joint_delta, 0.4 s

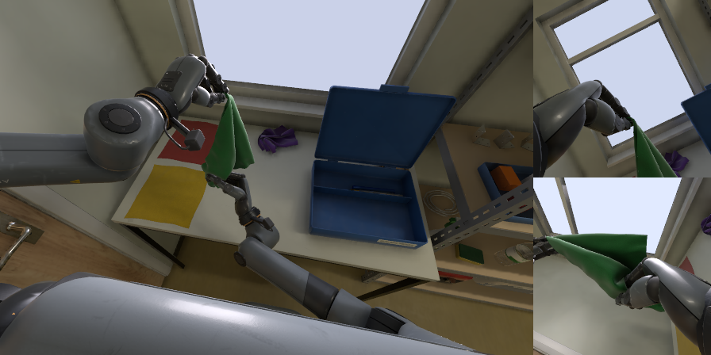R joints 11 2 -65 72 33 43 86, 435 212 1075, 0 85 53, 100 0 0, 0, tips 15 43 124, 24 53 126, 6 49 125, -13 48 121. L joints -58 110 37 144 -21 -43 131, 497 174 1296, 65 -26 -72, -75 -1 -67, 0, tips 17 -38 125, 24 -52 125, 6 -52 125, -13 -48 121. Torso joints 836. Base. Head 10 56. Camera 120 12 1579, 55 10 -83, 17 -99 0

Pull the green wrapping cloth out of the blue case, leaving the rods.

R494512504519496485495500t506530487i498481492m500493496r500500500 L500497499500498502499500t504470487i498519492m500510495r500500500 B500500500
